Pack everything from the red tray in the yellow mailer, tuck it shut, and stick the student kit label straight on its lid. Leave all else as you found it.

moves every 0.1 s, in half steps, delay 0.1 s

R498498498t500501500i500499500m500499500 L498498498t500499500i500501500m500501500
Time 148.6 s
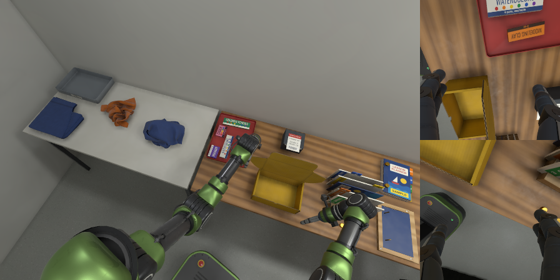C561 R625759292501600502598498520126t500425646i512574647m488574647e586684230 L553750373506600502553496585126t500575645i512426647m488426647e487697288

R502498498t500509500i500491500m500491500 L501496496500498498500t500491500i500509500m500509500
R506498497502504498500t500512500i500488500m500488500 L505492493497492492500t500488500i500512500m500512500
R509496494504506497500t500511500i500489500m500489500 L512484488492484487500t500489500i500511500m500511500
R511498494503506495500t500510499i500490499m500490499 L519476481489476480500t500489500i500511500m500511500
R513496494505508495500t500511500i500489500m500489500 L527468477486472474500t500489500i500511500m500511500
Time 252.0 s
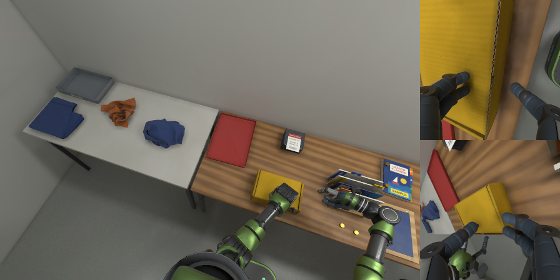C561 R635752318453579539561561449036t500473646i512526646m488526647e620703219 L582781316513592536469538413061t500540645i512462646m488462646e519703254

L497444494508500497500t500495500m500505500
L497432494519500493500t500491500i500507500m500508500
L498432498533500489500t500488500i500512500m500512500
L500436502540500485500t500488500i500512500m500512500
L508444511546500484500t500498500i500501500m500502500
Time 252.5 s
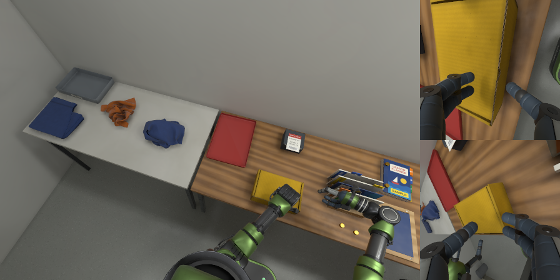C561 R635752318453579539561561449036t500473646i512526646m488526647e620703219 L582771316515589543470546416044t500531646i512470646m488470647e514704249

L513452520548500482500t500492498i500506499m500506499
L518458525548500482500t500498500i500501500m500501500
L521460529548500482500t500491498i500508499m500508499
L521462531548500482500t500499501i500502501m500502501
L519464527544500485500t500496499i500503499m500504499
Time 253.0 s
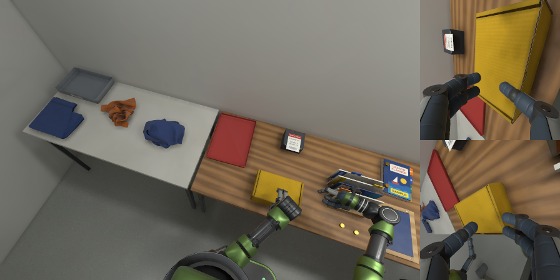C561 R635752318453579539561561449036t500473646i512526646m488526647e620703220 L585761320524569569477573435027t500522645i512479646m488478646e507706241

L516470522536500486500t500490497i500508498m500508498
L510478515527500490500t500501501i500499500m500499500
L506486509
L503492504
L500496500504500499500
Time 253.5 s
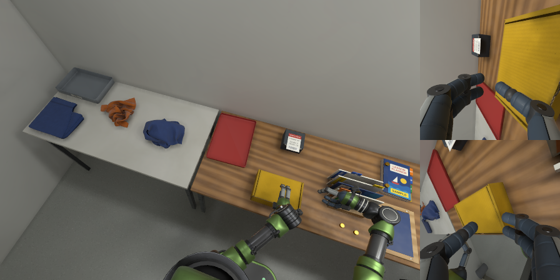C561 R635752318453579539561561449036t500473646i512526646m488526647e620703219 L589755325529548583484588455021t500520645i512481646m488481646e504706239

hold
L498500498
hold
R496498499 L496500499
R492500499500498500500 L490498500 B501499498
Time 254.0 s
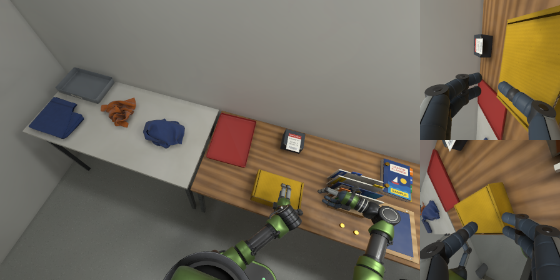C561 R635752318453579539561561449036t500473646i512526646m488526647e620703220 L589755326529547583484588456024t500521646i512480646m488480646e504706238

R484500501 L484498499500498500500 B503498496
R476500502500496500500 L475498498 B504496494
R468498505500496500500 L467500497500496500500 B505495492
R461498506500496500500 L459500497500496500500 B506493490
R452498506500494500500 L451500496500494500500 B507492488
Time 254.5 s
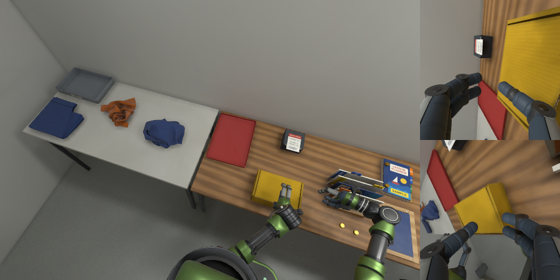C561 R636752318453579539560561449036t500473646i512526646m488526647e621703219 L589755326530547583484588456024t500521646i512480646m488480646e504707239

R444498507500494500500 L443500497500492500500 B508491487
R438498508500492500500 L437500496500492500500 B509491485
R433498509500492500500 L430498495500492500500 B510490484
R429500510500492500500 L426498496500492500500 B510489483
R425498510502490500500 L422498494500490500500 B511488482
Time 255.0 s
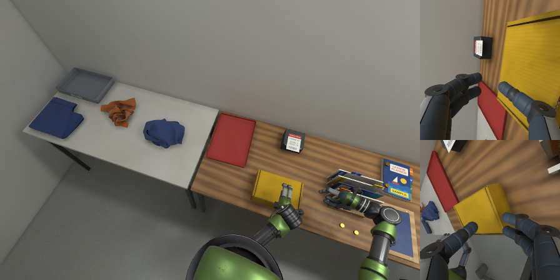C561 R636752317453579539560561449036t500473646i512526646m488526647e625704216 L590755326530547583484588456024t500521646i512480646m488480646e505706238

R420498509502490502500 L420498493500490500500 B511488481
R418498509502490502500 L418498493502490500500 B511488481
R418500509500490500500 L416500493502490500500 B511488481
R418498509500490500500 L414500494502490500500 B512487481
R419498511500490500500 L416500493500488500500 B512488481
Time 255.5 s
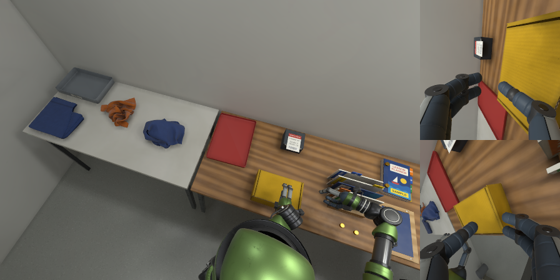C561 R637752317453579540560561449036t500473646i512526646m488526647e629704213 L590755325531547583484588456024t500521646i512480646m488480646e506705237

R421498511500490500500 L420498495500488500500 B511488482
R425498510500490500500 L424498496500490500500 B510489483
R428498508500492500500 L426498496500492500500 B510489484
R434498507500492502500 L430500493500492500500 B509490485
R438500508500492502500 L436500494500492500500 B508491486
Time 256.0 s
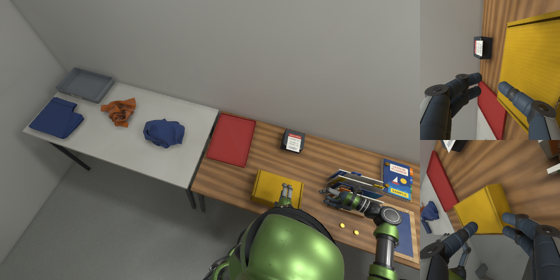C561 R636752317453579539561561449036t500473646i512526646m488526647e635705210 L590755326530547583484588455024t500521646i512480646m488480646e510701233

R445500509 L444498495502492500500 B507493488
R452498506502494500500 L451498498 B506494490
R460498504 L459500497500494500500 B505495492
R468498503500496500500 L467500497 B504496494
R478498502 L477498498 B503497496
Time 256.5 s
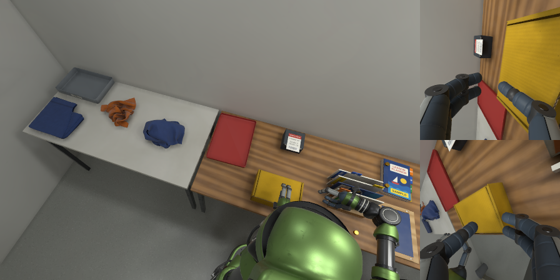C561 R635752317453579539561562450036t500473646i512526646m488526647e638705208 L589755325530547583484588456024t500521646i512480646m488480646e512699230

R486498500500498500500 L486498498 B501498498
hold
R496498499
hold
L498500498
